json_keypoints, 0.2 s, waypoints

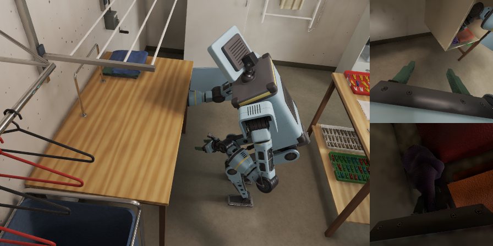R 668 -227 450, 38 30 -87, -5 -94 -34, 18. L 372 129 615, 67 -46 -58, -57 -82 -2, 80. Base. Camera 409 1405 1994, 5 -73 -69, -99 -12 6
{"right": {"points": [621.6, -263.3, 554.4, 668.4, -209.1, 456.2, 666.6, -245.0, 443.0]}, "left": {"points": [291.1, 183.9, 684.3, 343.2, 88.1, 613.7, 400.3, 169.8, 615.4]}, "base": [0.0, 0.0, 0.000]}

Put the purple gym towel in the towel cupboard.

{"right": {"points": [623.6, -263.4, 552.5, 669.1, -211.9, 452.8, 667.7, -242.6, 441.6]}, "base": [0.1, 0.1, 0.000]}
